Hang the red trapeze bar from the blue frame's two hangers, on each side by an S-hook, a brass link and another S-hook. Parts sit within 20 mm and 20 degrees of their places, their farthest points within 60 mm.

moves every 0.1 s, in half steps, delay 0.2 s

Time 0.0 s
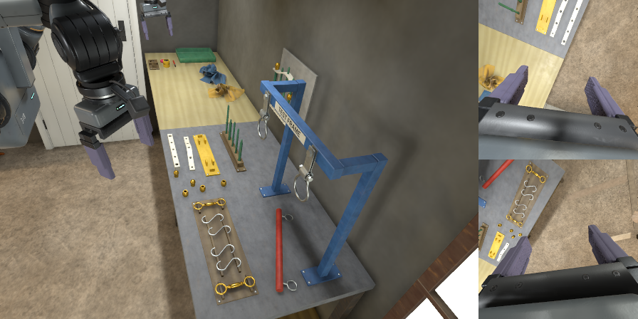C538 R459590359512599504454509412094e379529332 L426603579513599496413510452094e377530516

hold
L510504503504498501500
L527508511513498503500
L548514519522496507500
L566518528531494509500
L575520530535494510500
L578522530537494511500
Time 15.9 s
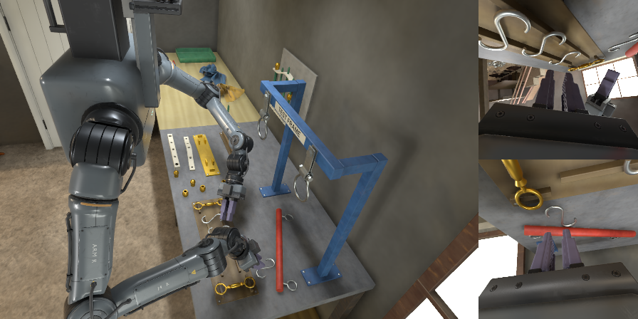C538 R543718390556581517471500596017e442668325 L509714429484567427584471454017e483645539

R509522505499514502500 L493524502511510496500
R502514501 L498512499506506499500
R500504500500502500500 L501504498
hold
hold
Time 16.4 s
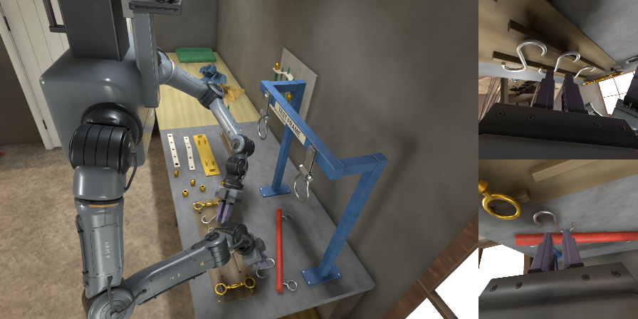C538 R546723392556582511481500598017e445670330 L507720430480574435578472444017e486645536

R503504500
R504510501
R507518500
R509524502
R509526502
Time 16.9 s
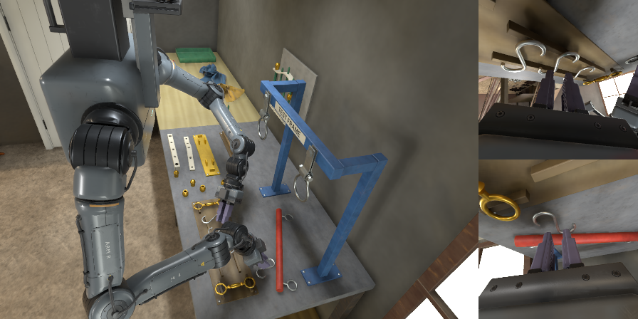C538 R547725392556582511481500598017e446670330 L507720430480573435578472444017e486645536

R507524500
R507516500
R504510501
hold
hold
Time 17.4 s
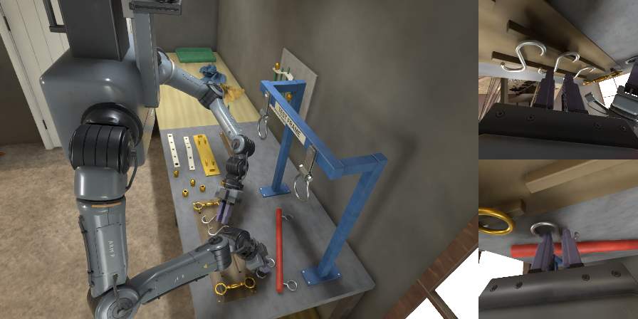C538 R549730392556582511481500598017e448671331 L507720430480573435578472444017e486645536

R500502500500500500483
hold
hold
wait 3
R497498500
R496490499
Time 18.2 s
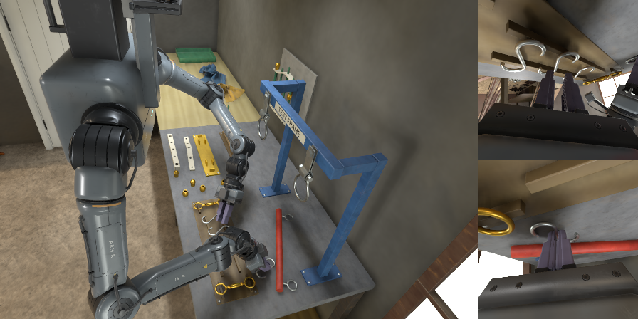C538 R549730392556582511481500598004e448671331 L507720430480573435578472444017e486645536

R497476498
R500464497503498500500
R504456498511496496500 L500500500
R510450497520492493500
R515446497528490494500
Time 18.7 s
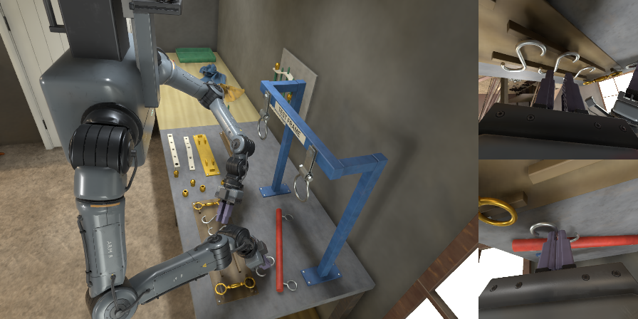C538 R549724392557581513480498598004e445671330 L507720430480573435578472444017e486645536

R518444496532488492500e495492486
R520442497533486490500e501486476
R518442496535486491500
R518442496535486491500
R521442496533488490500
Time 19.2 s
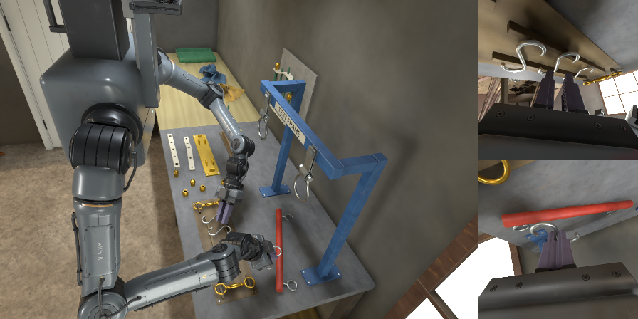C538 R553709391560569541468474591004e444668326 L507720430480573435578472444017e486645536

R521442496534488488500
R520442497536486490500
R521442496533486490500
R521440496533486490500
R518440496534486488500
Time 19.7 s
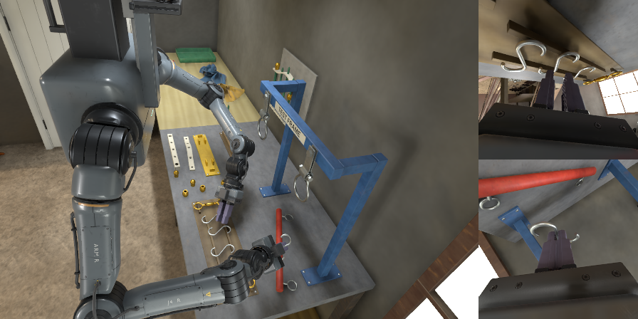C538 R558693390558546567454450574004e447666323 L507720430480573435578472444017e486645536

R518442496533488490500
R519442495535488491500
R521442496535486491500
R521440496534486488500
R518440496534488488500
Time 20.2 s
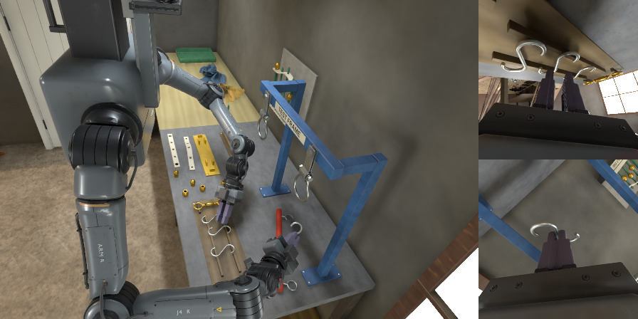C538 R563677389551516584441435548004e454666324 L507720430480573435578472444017e486645536

R518442496535488491500
R518442496533486490500
R516444499530484490500
R511448506529482492500
R503452512526480495500
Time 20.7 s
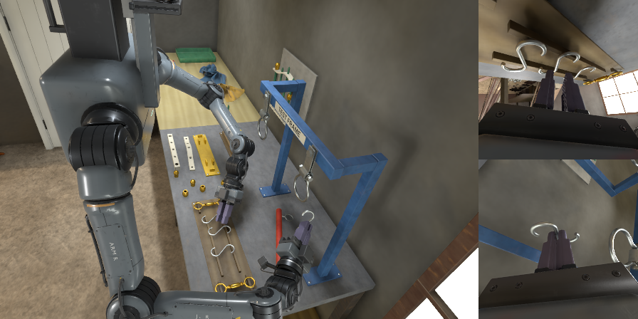C538 R569660388540483590430431518004e466665327 L507720430480573435578472444017e486645536

R496458522522476497500
R492462527518474496500
R492466527516474495500
R493474522512480497500
R495484514508488499500
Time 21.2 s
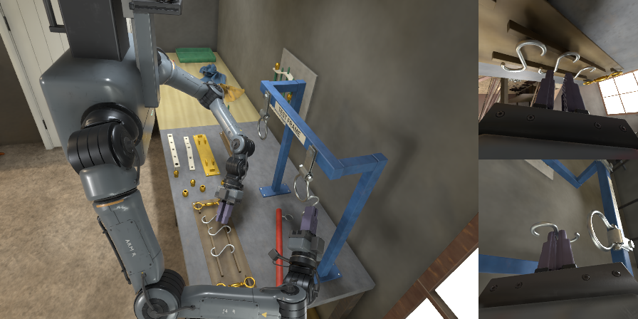C538 R568648393519462590427433487004e480660329 L507720430480573435578472444017e486645536

R495492506504492501500
hold
hold
hold
hold
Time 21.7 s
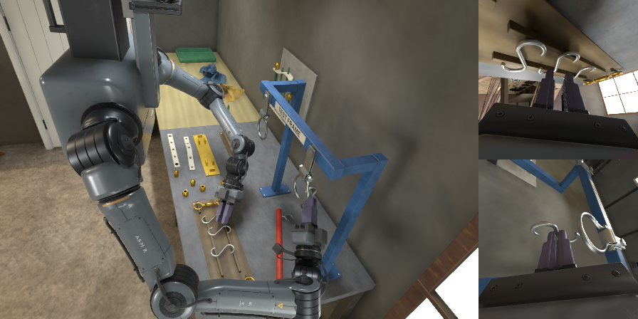C538 R567645395510456589428435476004e484658330 L507720430480573435578472444017e486645536

R496500499
R491500498
R482502497501502498500
R476502495
R476506495 L498504499
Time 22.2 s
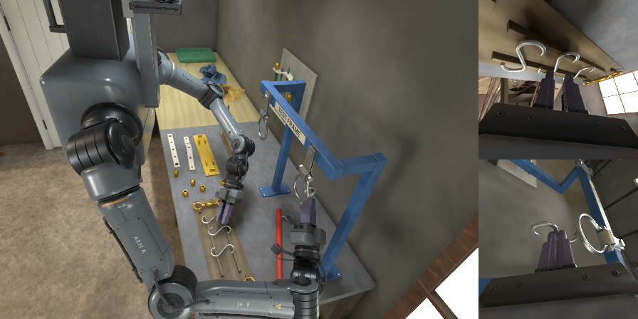C538 R565645395511456589428435477004e481659330 L507720430480573435578472444017e486645536

R479508494501500498500 L498510496
R485510493 L497518490
R488514496 L497524488
R490516497 L496524489
R492516497 L496522492
